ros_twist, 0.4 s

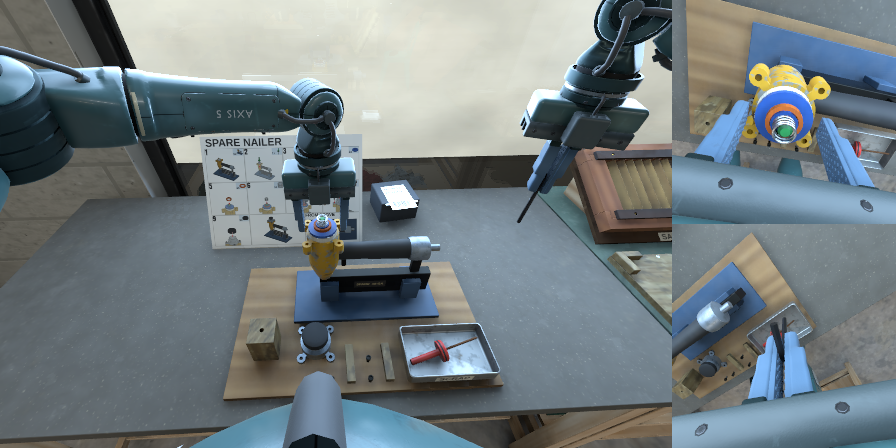R 451 -326 353, 0 1 -100, -39 -92 -1, 4. L 500 0 244, 0 -2 -100, -1 -100 2, 64. Base. Head -3 42. Camera 113 -4 594, 74 -4 -67, -5 -100 0

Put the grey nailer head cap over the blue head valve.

right_twist: {linear: {x: 0.000, y: 0.000, z: 0.000}, angular: {x: 0.00, y: 0.00, z: 0.00}}
right_gripper: {position: 0.000}
left_twist: {linear: {x: -0.053, y: 0.010, z: 0.107}, angular: {x: 0.00, y: 0.00, z: 0.00}}
left_gripper: {position: 0.068}
cmd_vel: {linear: {x: 0.000, y: 0.000}, angular: {z: 0.000}}
head: {pan: 0.00, tilt: 0.00}
